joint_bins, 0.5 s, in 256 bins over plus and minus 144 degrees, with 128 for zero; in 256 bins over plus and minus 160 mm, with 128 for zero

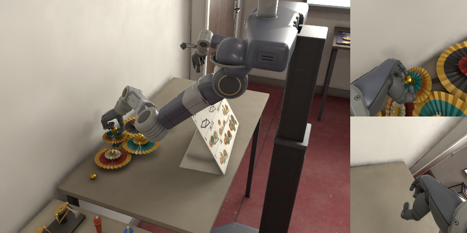R joints 86 59 -85 101 26 -86 67, 438 -479 1001, -1 1 -100, 53 -85 -1, 22, tips 17 21 106, 17 73 107, 7 43 74, -10 40 66, -21 39 60. L joints 13 54 -77 59 22 -58 58, 628 53 883, -1 0 -100, -100 -4 1, 20, tips 17 -22 107, 17 -71 108, 6 -44 71, -10 -41 63, -22 -40 56. Torso joints 683. Base. Camera -148 1166 1735, 34 -79 -50, -92 -40 0

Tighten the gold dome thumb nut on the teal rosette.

128 128 128 128 128 128 128 59 128 128 128 128 128 128 128 128 128 128 128 128 128 128 128 107 133 139 106 124 108 164 53 128 128 128 128 128 128 128 128 129 128 129 129 128 128 131 128 128 128 128
